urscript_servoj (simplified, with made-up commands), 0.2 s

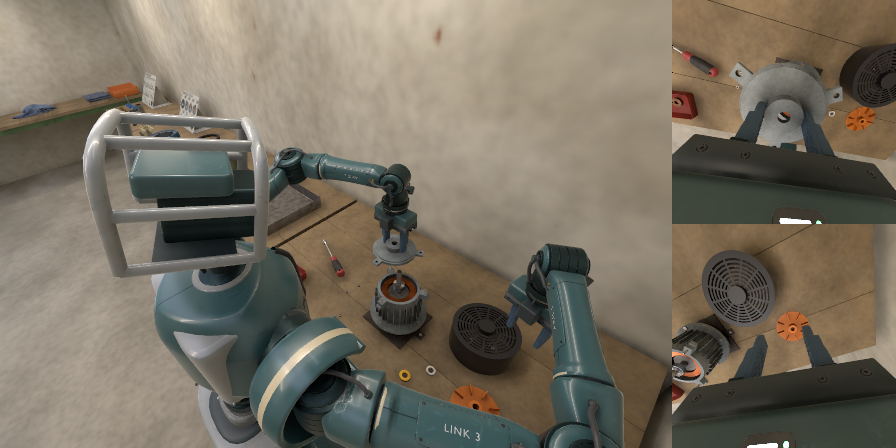R joints 89 63 -81 93 -89 98 -140, 476 -361 253, 0 1 -100, -16 -99 -1, 50. L joints 103 13 -95 83 -78 90 -110, 475 4 280, 1 0 -100, 1 -100 0, 50. Torso joints 441. Base. Camera -29 -423 869, 46 64 -61, 76 -64 -10
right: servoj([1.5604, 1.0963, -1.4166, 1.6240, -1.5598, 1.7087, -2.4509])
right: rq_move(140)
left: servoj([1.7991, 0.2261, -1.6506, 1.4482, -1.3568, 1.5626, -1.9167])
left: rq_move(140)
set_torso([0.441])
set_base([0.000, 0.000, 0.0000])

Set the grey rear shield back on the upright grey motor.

right: servoj([1.5605, 1.0958, -1.4165, 1.6249, -1.5599, 1.7087, -2.4495])
left: servoj([1.7858, 0.1438, -1.6480, 1.4646, -1.3622, 1.5399, -1.8221])
left: rq_move(163)
